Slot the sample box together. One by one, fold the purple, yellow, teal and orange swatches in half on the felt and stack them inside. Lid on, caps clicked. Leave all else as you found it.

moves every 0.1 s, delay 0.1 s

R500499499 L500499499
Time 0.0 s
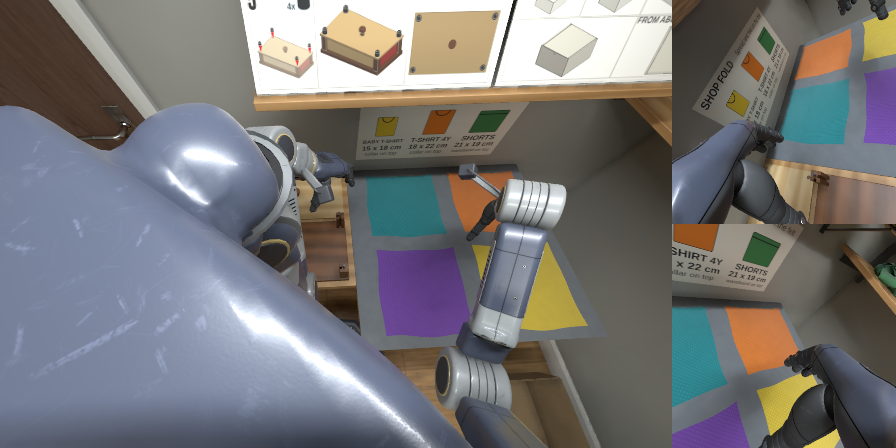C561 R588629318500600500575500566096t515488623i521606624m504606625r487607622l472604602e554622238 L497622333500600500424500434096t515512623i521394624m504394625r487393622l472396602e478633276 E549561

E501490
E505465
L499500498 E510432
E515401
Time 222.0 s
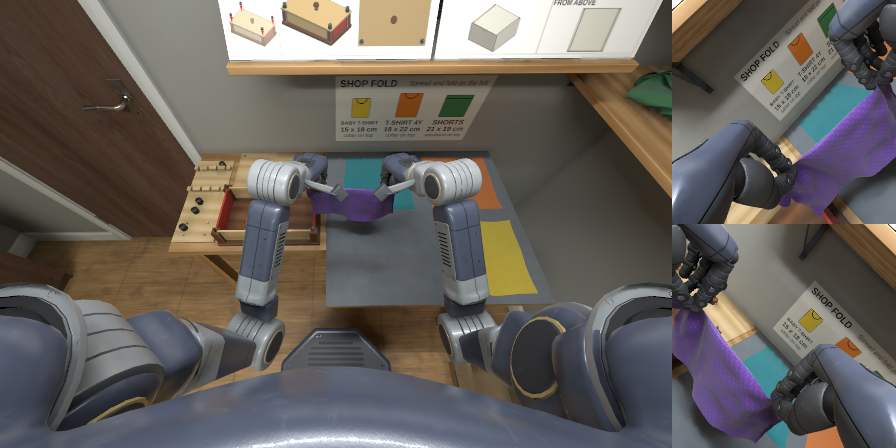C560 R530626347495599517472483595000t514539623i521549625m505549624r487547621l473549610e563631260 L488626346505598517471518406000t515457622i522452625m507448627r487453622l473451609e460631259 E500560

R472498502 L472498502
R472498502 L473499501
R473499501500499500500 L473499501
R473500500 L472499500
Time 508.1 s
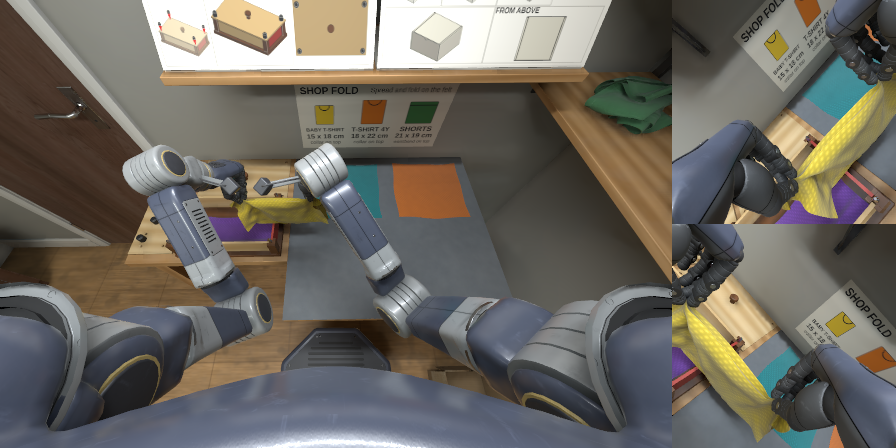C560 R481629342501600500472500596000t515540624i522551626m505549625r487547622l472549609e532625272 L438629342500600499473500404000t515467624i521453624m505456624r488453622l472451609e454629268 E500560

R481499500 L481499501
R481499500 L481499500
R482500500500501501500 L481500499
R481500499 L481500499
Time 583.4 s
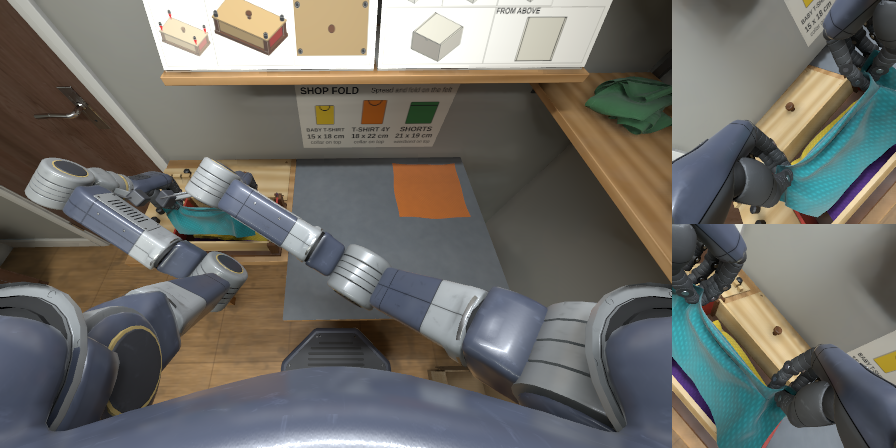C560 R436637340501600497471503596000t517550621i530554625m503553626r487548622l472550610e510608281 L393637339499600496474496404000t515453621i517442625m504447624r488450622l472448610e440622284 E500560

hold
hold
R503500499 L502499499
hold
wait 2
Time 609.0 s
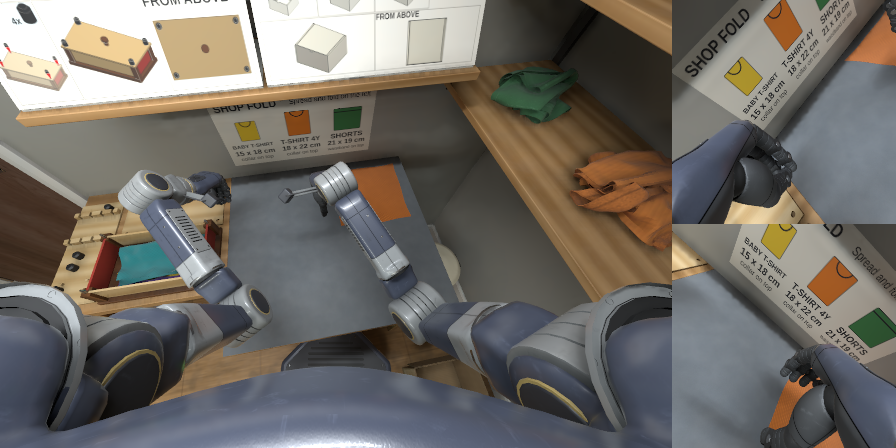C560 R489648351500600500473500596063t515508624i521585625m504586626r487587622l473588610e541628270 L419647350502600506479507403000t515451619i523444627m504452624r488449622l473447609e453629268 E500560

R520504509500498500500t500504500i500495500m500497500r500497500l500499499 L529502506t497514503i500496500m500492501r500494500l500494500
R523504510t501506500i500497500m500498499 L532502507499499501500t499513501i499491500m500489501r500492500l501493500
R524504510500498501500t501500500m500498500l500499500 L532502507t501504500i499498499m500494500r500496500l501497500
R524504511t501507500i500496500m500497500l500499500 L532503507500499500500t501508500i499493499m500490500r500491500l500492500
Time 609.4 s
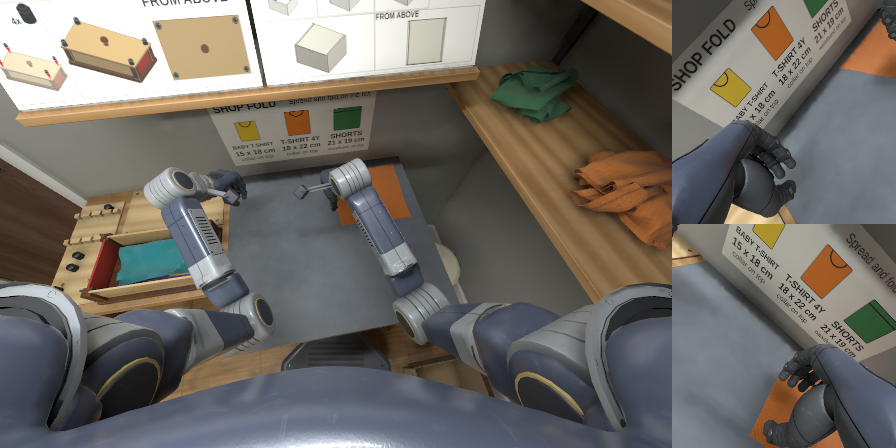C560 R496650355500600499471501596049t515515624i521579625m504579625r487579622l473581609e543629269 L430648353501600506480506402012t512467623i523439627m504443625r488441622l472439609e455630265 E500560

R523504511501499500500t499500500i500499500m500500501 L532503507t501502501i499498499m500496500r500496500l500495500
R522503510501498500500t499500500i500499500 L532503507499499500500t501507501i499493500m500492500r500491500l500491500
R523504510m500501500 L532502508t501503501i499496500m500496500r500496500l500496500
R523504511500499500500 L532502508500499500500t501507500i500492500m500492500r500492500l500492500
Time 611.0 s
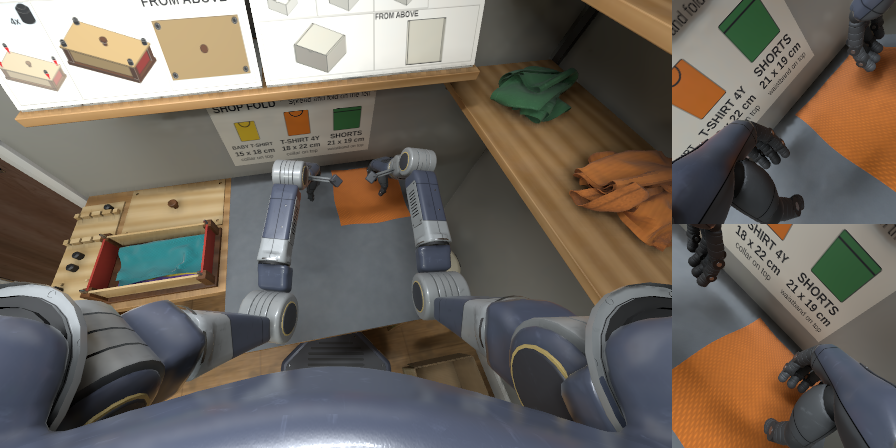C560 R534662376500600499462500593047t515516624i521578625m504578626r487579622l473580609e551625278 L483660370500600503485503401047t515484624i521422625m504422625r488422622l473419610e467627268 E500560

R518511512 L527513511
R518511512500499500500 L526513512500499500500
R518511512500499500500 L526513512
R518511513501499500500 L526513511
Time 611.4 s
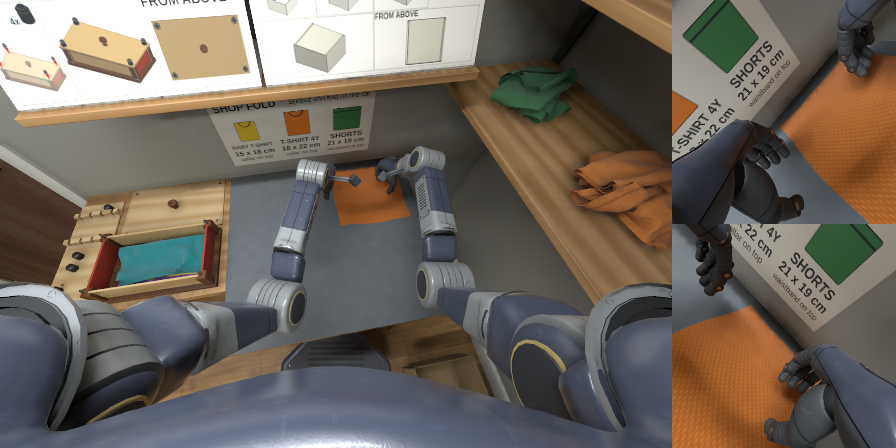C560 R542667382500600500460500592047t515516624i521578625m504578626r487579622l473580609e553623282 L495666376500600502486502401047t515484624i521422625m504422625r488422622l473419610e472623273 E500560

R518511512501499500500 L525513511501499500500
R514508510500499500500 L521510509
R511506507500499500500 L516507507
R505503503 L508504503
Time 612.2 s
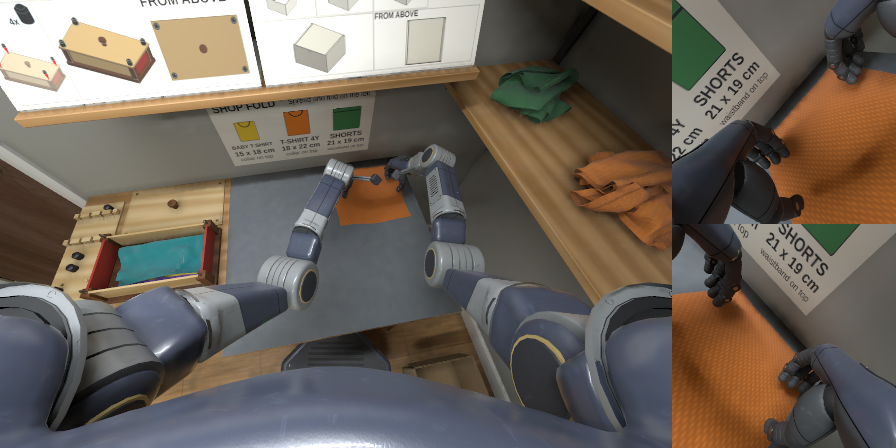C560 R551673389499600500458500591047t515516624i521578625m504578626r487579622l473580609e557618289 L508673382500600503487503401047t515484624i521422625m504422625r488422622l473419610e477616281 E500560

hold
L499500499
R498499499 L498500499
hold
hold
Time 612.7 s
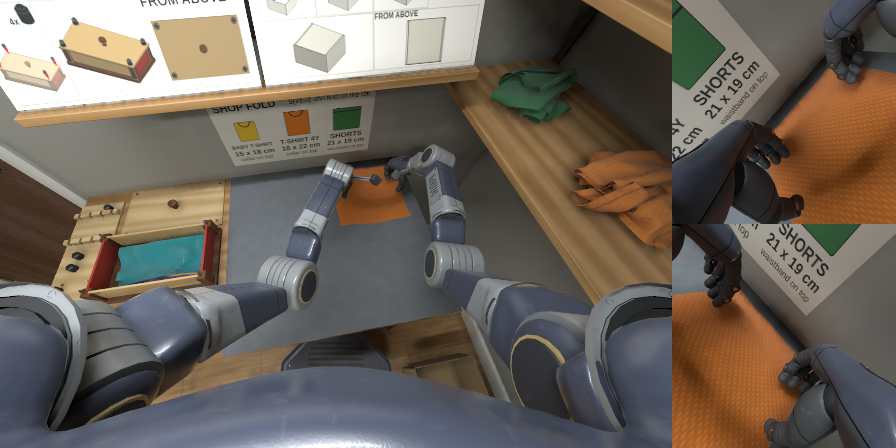C560 R550673389499600500458500591047t515516624i521578625m504578626r487579622l473580609e557618289 L508673382500600503487503401047t515484624i521422625m504422625r488422622l473419610e477616281 E500560

hold
R499500499 L499500499
R499502499 L499502499
R499504499 L499504498
R500505499 L499505498
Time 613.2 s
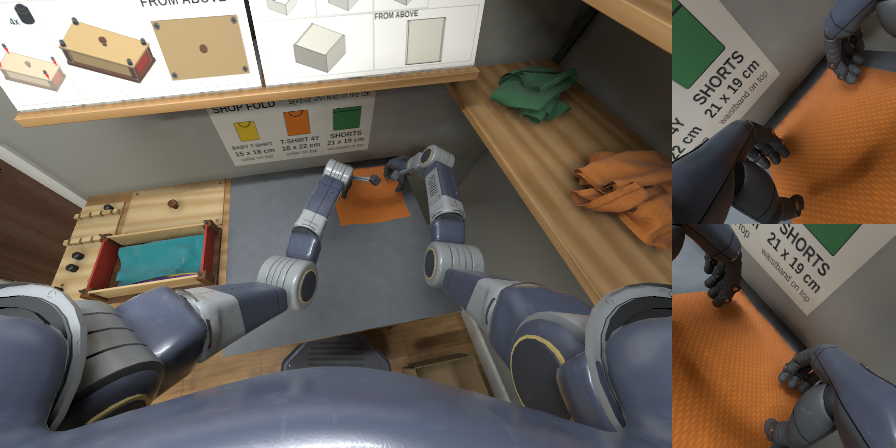C560 R550674389499600500458500591047t515516624i521578625m504578626r487579622l473580609e557618289 L508674382500600503487503401047t515484624i521422625m504422625r488422622l473419610e476616281 E500560

R500505499 L499506498
R499505498 L499506499
R499506498 L499506499
R499506498 L499505499
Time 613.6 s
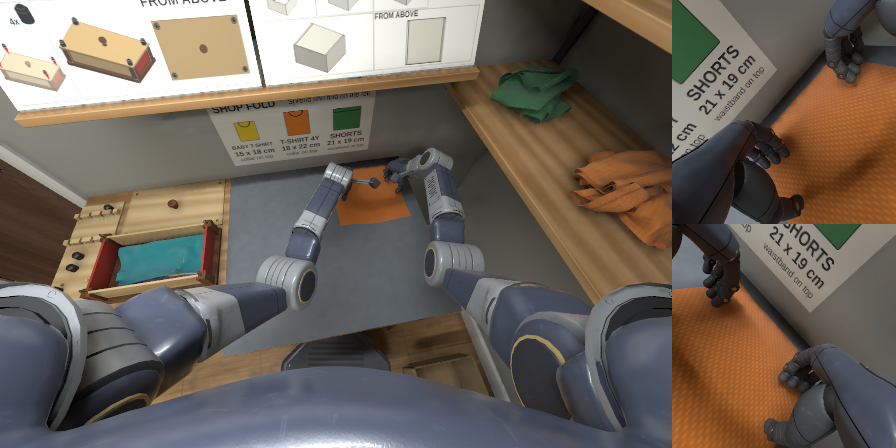C560 R550676389499600500458500591047t515516624i521578625m504578626r487579622l473580609e557618289 L508677382500600503487503401047t515484624i521422625m504422625r488422622l473419610e476616281 E500560

R499505499 L499505499
R499505498 L499506498
R499504498 L499504498
R500503499 L499503499
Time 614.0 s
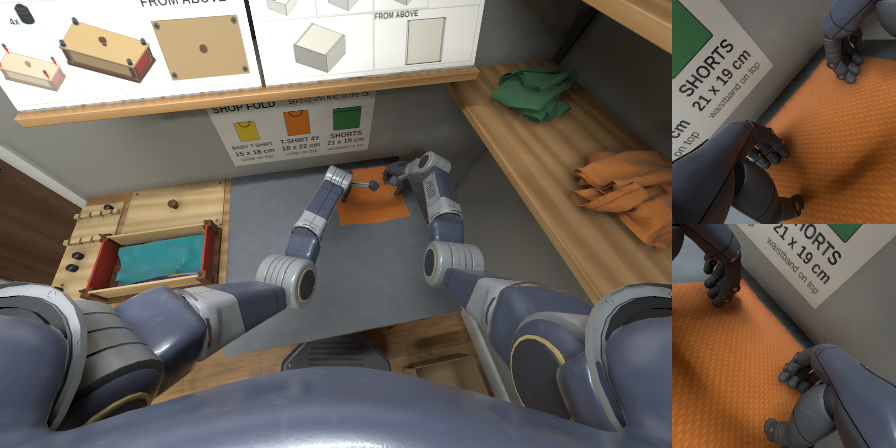C560 R550679388499600500458500591047t515516624i521578625m504578626r487579622l473580609e557617289 L508680382500600503487503401047t515484624i521422625m504422625r488422622l473419610e476616282 E500560

hold
L499502498
hold
hold
Rt500505500i500496500m500495500r500495500l500495500 Lt500494500i500505500m500505500r500505500l500503500
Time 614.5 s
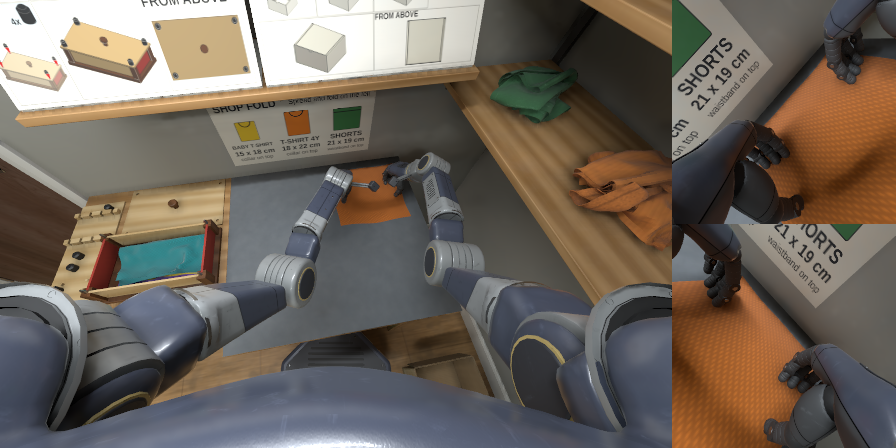C560 R550680389499600500458500591047t515515624i521578625m504577625r487579622l473580609e557617290 L508680382500600503487503401047t515484624i521422625m504422625r488422622l473419610e476616282 E500560

hold
Rt500505500i500495500r500495500l500495500 Lm500505500r500505500
Rt500505500i500496500m500495500r500495500l500495500 Li500504500m500505500r500505500l500503500
Ri500496500m500495500r500495500l500495500 Lt501495500i500504500m500505500r500505500l500503500
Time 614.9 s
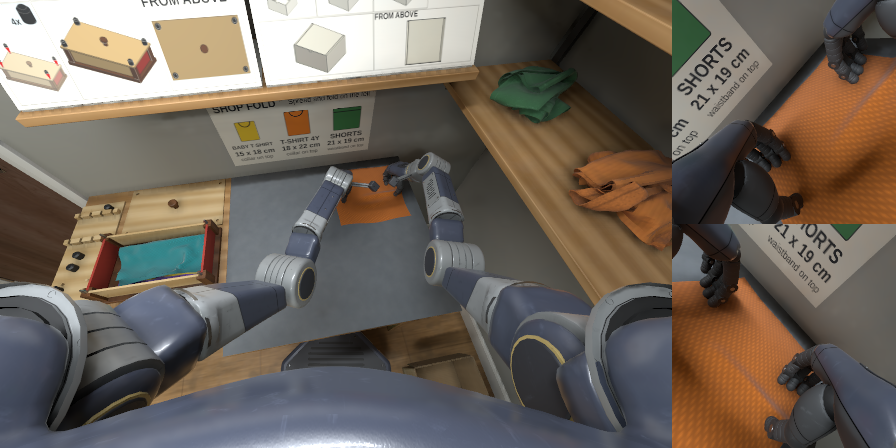C560 R551680389500600500458500591040t515518624i521573625m504573625r487574622l473575609e557617290 L508680382500600503487503401040t514483625i521427625m504428625r488427622l472422610e476616283 E500560

Rt500505500i500496500m500495500r500495500l500495500 Li500504500m500505500r500505500
Rt500505500i500496500m500495500r500495500l500495500 Lt501494500i500504500m500505500r500505500l500503500
Rt500506500i500496500m500495500r500495500l500495500 Li500504500m500505500r500505500l500504500
Rt500506500i500496500m500495500r500495500l500495500 Lt501493500i500504500m500505500r500505500
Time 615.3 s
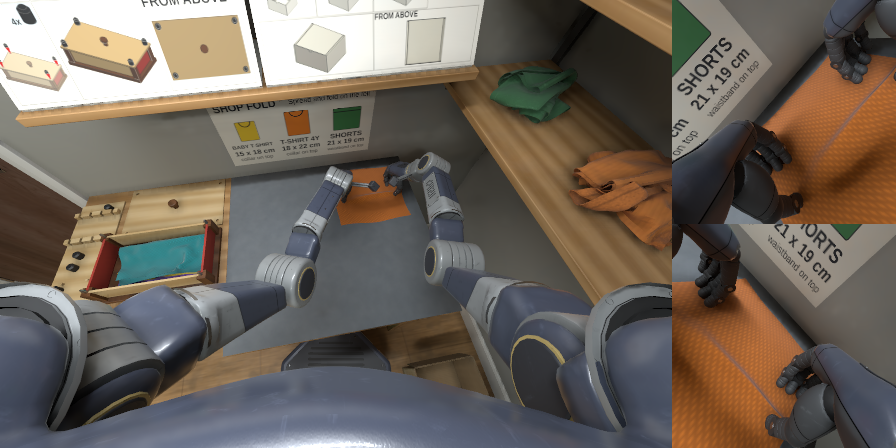C560 R551680389500600500458500591032t515521625i521568625m504567625r487567622l472568609e557617291 L508680382500600503487503401034t514482625i521432625m504434625r488433622l472426610e476616283 E500560

Rt500507500i500496500m500495500r500494500l500495500 Lt501493499i500504500m500505500r500505500l500504500
Rt500507499i500496500m500495500r500494500l500495500 Lt501492499i500504500m500505500r500505500l500505500
Rt500508499i500496500m500495500r500494500l500495500 Lt500492499i500504500m500505500r500505500
Rt500508499i500496500m500495500r500494500l500495500 Li500504500m500505500r500505500l500505500
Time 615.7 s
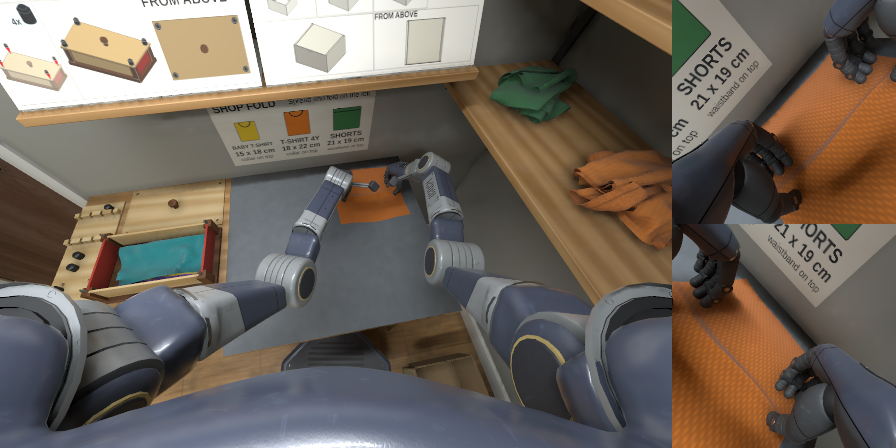C560 R551680389500600500458500591022t515525625i521563625m504561625r487560622l472562609e557617291 L508680382500600503487503401025t515478624i521437625m504440625r488439622l472431610e476616283 E500560

Ri500496500m500495500r500494500l500495500 Lt500494500i500504500m500505500r500505500l500506500
Rt500506500i500495500m500495500r500494500l500495500 Lt500494500i500504500m500505500r500505500l500506500
Rt500506500i500495500m500494500r500494500l500495500 Lt501493500i500505500m500505500r500505500l500506500
Rt500506500i500495500m500494500r500494500l500495500 Lt501492500i500505500m500506500r500505500l500506500
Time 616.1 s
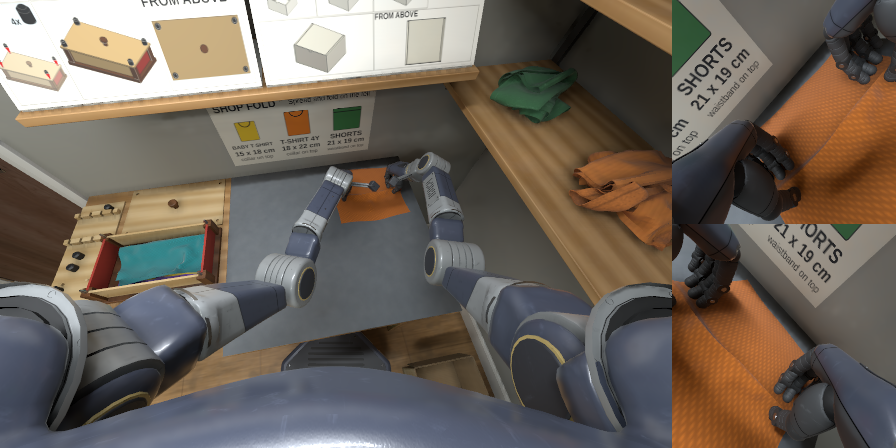C560 R551680389500600500458500591011t515531625i521558625m504556626r487553622l472556609e557617291 L508680382500600503487503401016t514475625i521442625m504446626r488445622l472438610e476616283 E500560

Rt500507500i500495500m500494500r500495500l500495500 Lt501491500i500505500m500506500r500505500l500506499
Rt500508499i500495500m500494499l501495500 Lt500491499i500505500m500505499r500505500l500506499
Rt500508499i500495499 Lt500490499i500505500r500504500l500506500
Rt500504499i500494499 Lt500491499i500505499m500502500
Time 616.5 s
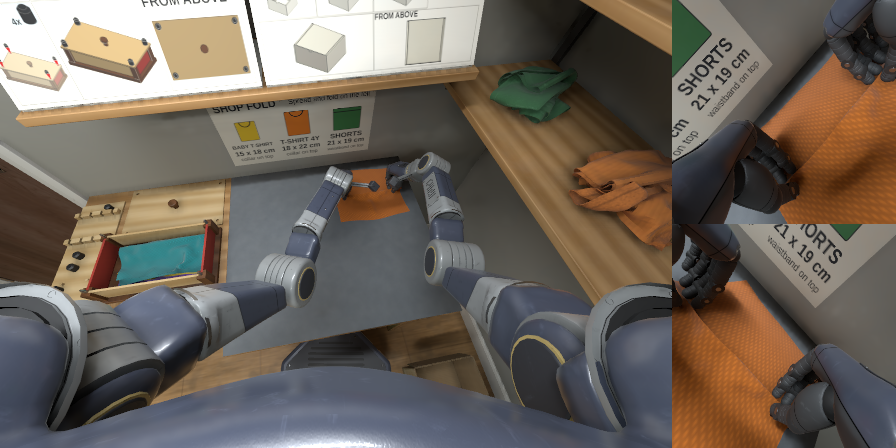C560 R551680389500600500458500591001t515535625i521553626m504549626r487547622l472550609e557617291 L508680382500600503487503401003t515468625i521447626m504452625r487451622l472445609e476616283 E500560

Ri500495499 Lt500492499i500505498l501505500
Rt502517495i499493498m500496498 Lt501492499
Rt503531487i499487494m501492496 Lt501491499i500503499
R499502498t505541479i498482490m501489494 Lt501493499i500502500
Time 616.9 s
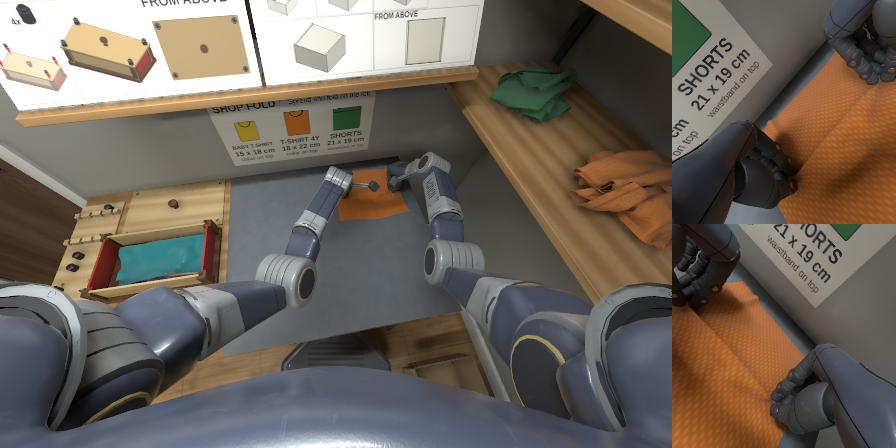C560 R551680389500600500458500591000t515535625i521549625m504549626r487547622l473549609e557617291 L508680382500600503487503401000t514464625i522451625m504453626r487453622l473451609e476616283 E500560

Rt505541479m501488494 Lt502482494i499506498m501504498
Ri495484492 Lt504469486i498514494m501508495
Ri497482491 Lt505460478i497520490m501511493
L499502499t505462479
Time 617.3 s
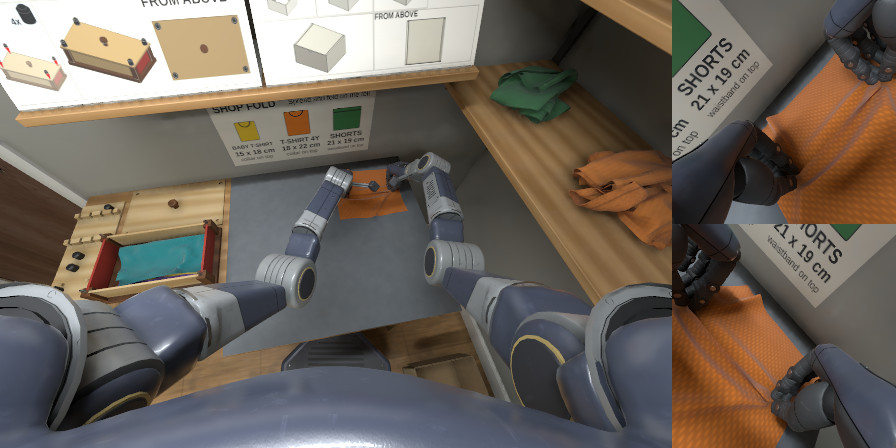C560 R551680389500600500458500591000t515538625i522549625m507549626r487547622l473549609e557617290 L508680382500600503487503401000t515460625i525452625m503453626r487453622l473451609e476616282 E500560

Lt505463480i494517491
Li496519491
Lt506465481m499511494
hold
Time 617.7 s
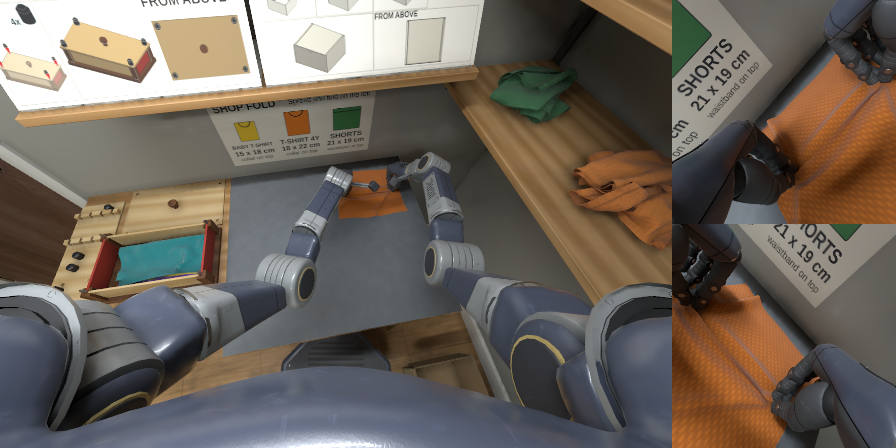C560 R550680389500600500458500591000t515538625i521549625m507549626r487547622l473549609e557617290 L508680382500600503487503401000t515458624i522450625m506452626r487453622l473451609e476616282 E500560

Li497520490
hold
hold
hold
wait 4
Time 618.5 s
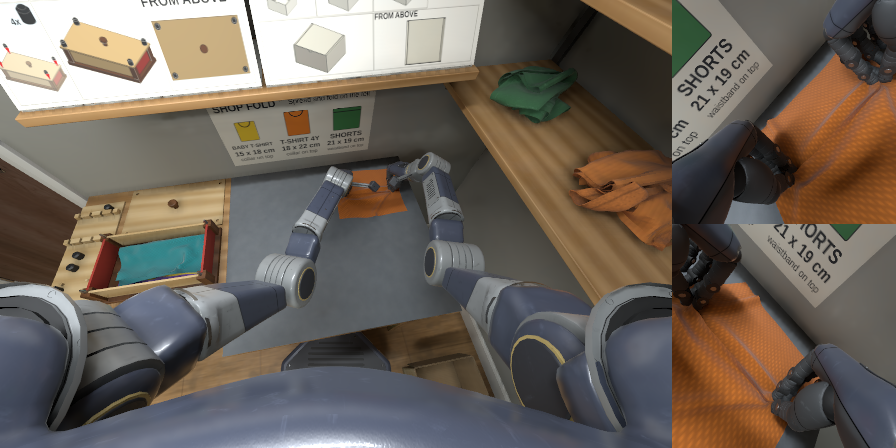C560 R550680389500600500458500591000t515538625i521549625m507549626r487547622l473549609e557617290 L508680382500600503487503401000t514457624i522450626m505452626r487453622l473451609e476616282 E500560

hold
hold
hold
hold
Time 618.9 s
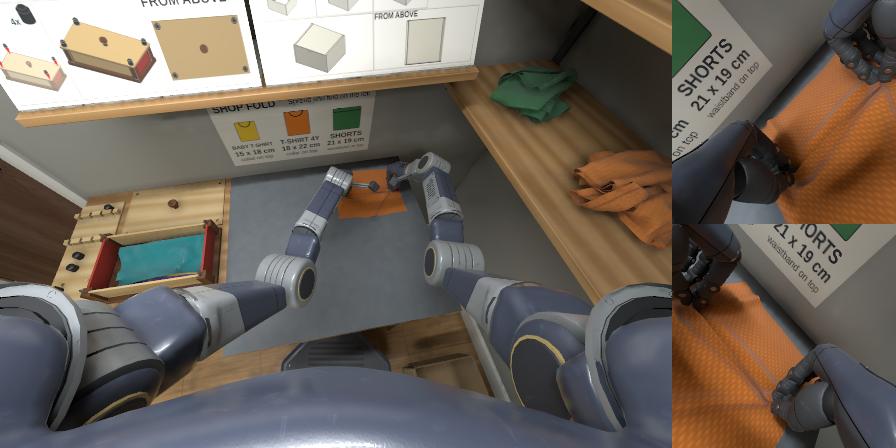C560 R550680389500600500458500591000t515538625i521549625m507549626r487547622l473549609e557617290 L508680382500600503487503401000t514456624i522449626m505452626r487453622l473451609e476616282 E500560

hold
hold
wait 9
R499500498 L498500498
R499498498 L498498498
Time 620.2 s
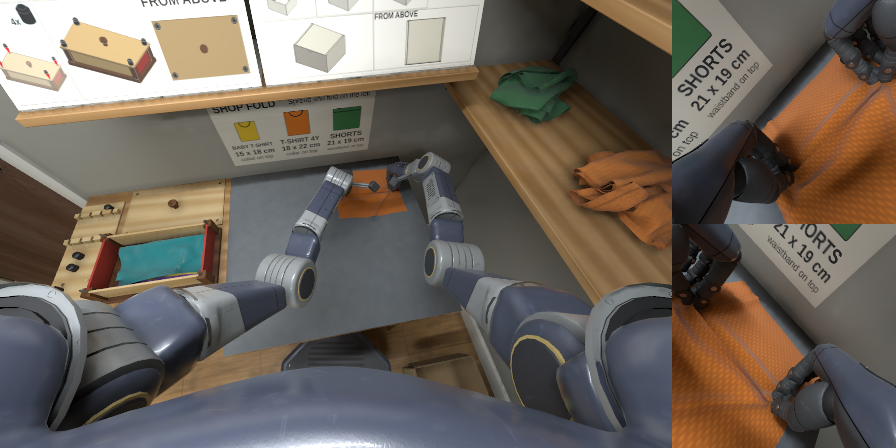C560 R550680389500600500458500591000t515538625i521549625m507549626r487547622l473549609e557617290 L508680382500600503487503401000t514456623i522449626m505452626r487453622l473451609e476616282 E500560

R499495499 L499495499
R499492499 L499492499
R499490499 L499491499
R500491498 L499491498
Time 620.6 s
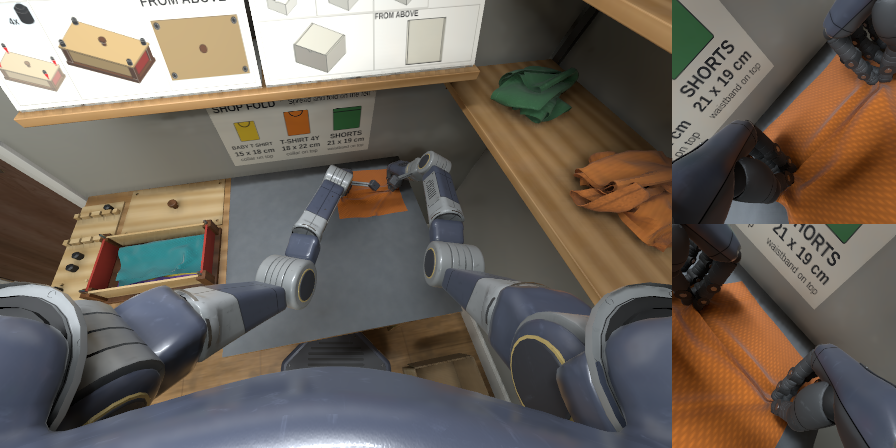C560 R550678388499600500458500591000t515538625i521549625m507549626r487547622l473549609e556618289 L508678382500600503487503401000t515455623i522449626m505452626r487453622l473451609e476616281 E500560

R500491499 L500491499
R500491499 L500492499
R499491499 L499491499
R499491499 L499491499
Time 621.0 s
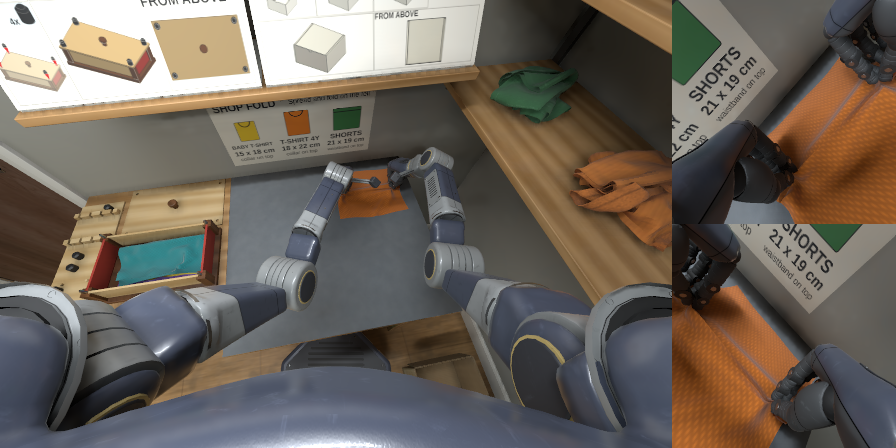C560 R550675388499600500458500591000t515538625i521549625m507549626r487547622l473549609e557618289 L508675382500600503487503401000t514455623i522449626m505452626r487453622l473451609e476617281 E500560

R499493499 L499493499
R500495499 L499494499
R500497499
hold
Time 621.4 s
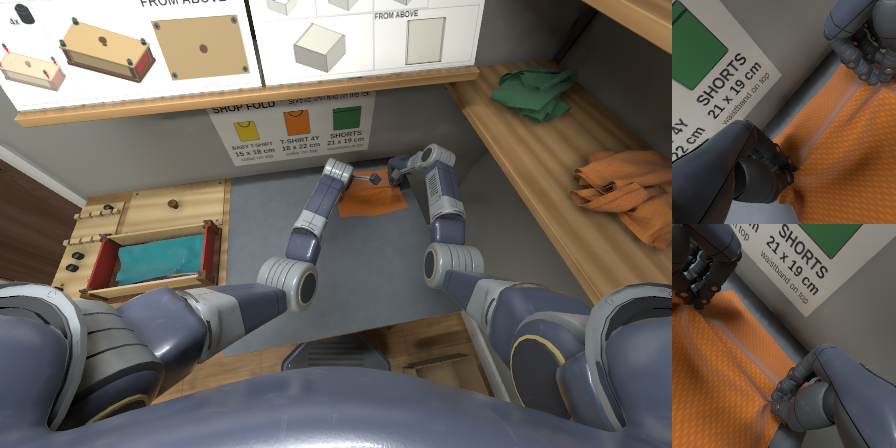C560 R550672388499600500458500591000t515538625i521549625m507549626r487547622l473549609e557618289 L508672382500600503487503401000t514455623i522448626m505452626r487453622l473451609e476617280 E500560

hold
L499499499
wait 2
R499496498 L499496499
R499491498 L499492499499500500500
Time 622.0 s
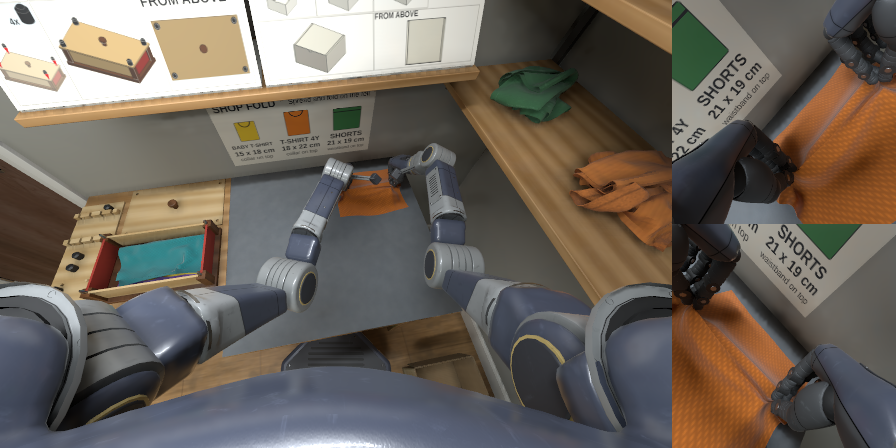C560 R550672388499600500458500591000t515538625i521549625m507549626r487547622l473549609e557618289 L508672382500600503487503401000t514455623i522448626m505452626r487453622l473451609e476617280 E500560

R498487498 L498487498
R498484498 L498483498
R498481497 L498482497499500500500e505497500
R497480497 L497481497
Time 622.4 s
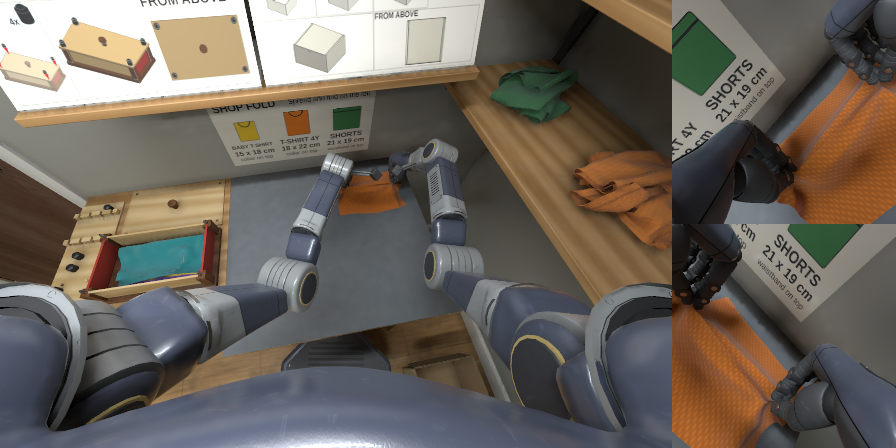C560 R550667388499600500458500591000t515538625i521549625m507549626r487547622l473549609e556618288 L507667381500600502487502401000t514455623i522448626m505452626r487453622l473451609e477617280 E500560

R497482496 L497482496499500500500
R496482495 L496483495
R495483494 L495483495499500500500
R494483494 L494483494
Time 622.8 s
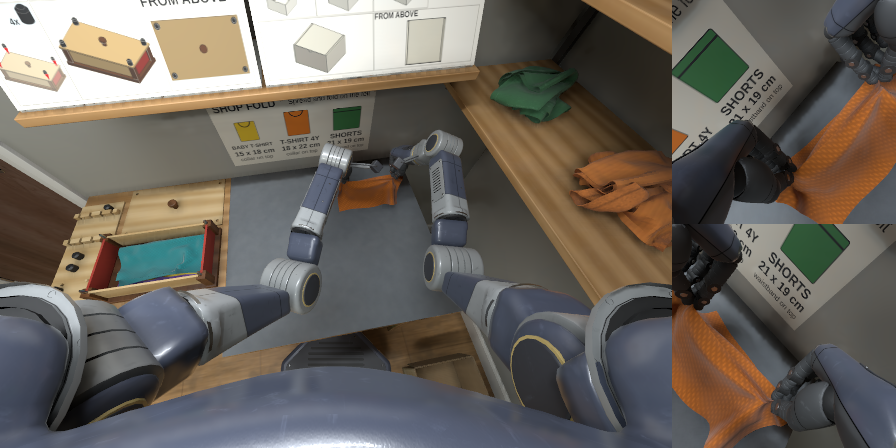C560 R549659387499600500458500591000t515538625i521549625m507549626r487547622l473549609e556619288 L506659380500600501487501401000t514455623i522448626m505452626r487453622l473451609e478616279 E500560

R494484493 L494483492
R493484492 L493484491
R492485490 L492486491
R492487489 L492488490
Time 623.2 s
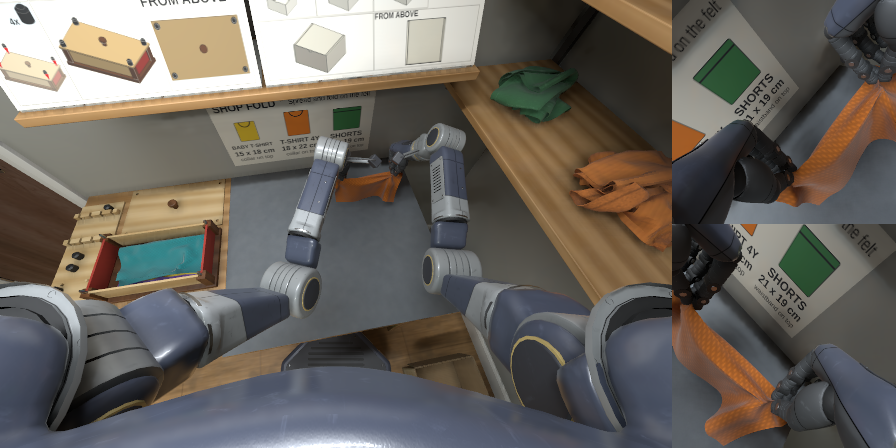C560 R547652384499600500458500591000t515538625i521549625m507549626r487547622l473549609e556620287 L504652377500600500487500401000t514455623i522448626m505452626r487453622l473451609e478618278 E500560

R491489489 L491490488
R491491488 L490490488
R490493487 L489492487
R489494486 L489495486
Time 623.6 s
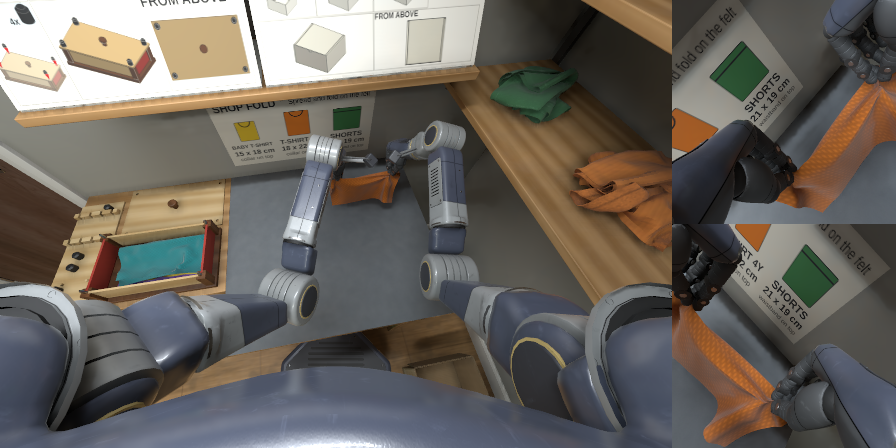C560 R543647380500600500458500591000t515538625i521549625m507549626r487547622l473549609e555622284 L500648373500600500487500401000t514455623i522448626m505452626r487453622l473451609e477620275 E500560

R489495486 L489497486
R489497485 L489497485
R488498485 L488497485
R488498485 L488497485
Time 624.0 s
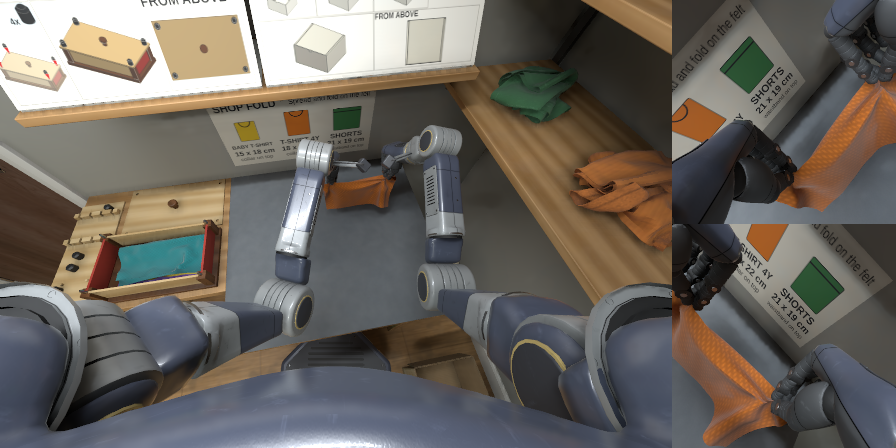C560 R538646374499600500458500591000t515538625i521549625m507549626r487547622l473549609e553624280 L496646367500600500487500401000t514455623i522448626m505452626r487453622l473451609e474623271 E500560

R488497485 L488498485
R489497485 L488498485
R489498485 L489498485
R488497485 L489498484
